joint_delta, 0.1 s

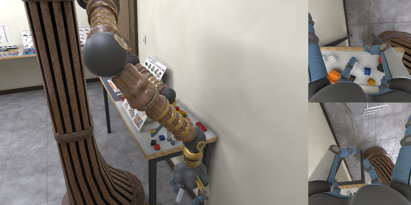R joints 106 82 -140 98 69 -43 -121, 256 -690 118, 0 0 -100, -59 81 0, 41, tips 0 -31 179, 146 0 157, 0 30 179, -145 0 159. L joints -8 30 -79 77 23 -76 126, 415 -271 69, 12 -13 -98, -74 -68 0, 40, tips 0 30 179, 146 0 158, 0 -29 178, -144 0 159. Torso joints 613. Base. Camera -112 -1227 864, 34 82 -45, 92 -38 0

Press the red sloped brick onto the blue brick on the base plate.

R500500500500500500500501t500499500i500500500m501500500r498500499 L525507457519546482369501t500499499i500500500m500500500r499500499 B500500500
